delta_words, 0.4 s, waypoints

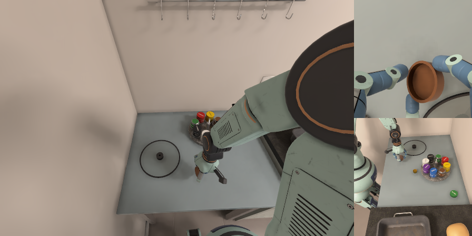R 118 629 241, -5 100 0, -100 -5 0, 42, tips 0 -15 147, 31 17 148, -32 17 147. Base. Camera 692, 0 74 68, 100 0 0

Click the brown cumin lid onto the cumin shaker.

R right 2 down 16 away 6 tipleft 16 close 15i495499499m506499499 B500500500
